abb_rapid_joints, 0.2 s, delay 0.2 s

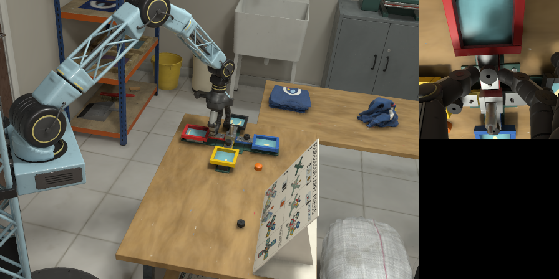R joints -16 48 2 86 -4 47 -29, 778 220 72, -3 -3 -100, 66 75 -4, 25, tips 0 -26 176, 30 94 176, 0 22 178, -30 95 176. Torso joints 544. Base. Camera -28 -1409 1117, 37 77 -52, 92 -40 7
MoveAbsJ [-16.4,48.5,1.8,86.3,-3.7,47.2,-28.8], vmax, fine, tool0;
g_MoveTo 24.8;
Set_thumb [0.0,-26.0,175.7];
Set_index [30.3,94.1,176.3];
Set_middle [0.0,22.1,177.7];
Set_ring [-30.3,94.6,176.2];
Set_torso [544.1];
Set_base [0.0,0.0,0.0];

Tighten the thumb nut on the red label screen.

MoveAbsJ [-11.2,47.9,9.9,87.7,-13.2,46.3,-56.7], vmax, fine, tool0;
g_MoveTo 31.9;
Set_thumb [0.0,-30.0,174.7];
Set_index [30.3,95.0,176.1];
Set_middle [0.0,25.1,176.7];
Set_ring [-30.3,94.5,176.2];
Set_base [0.1,0.0,0.0];
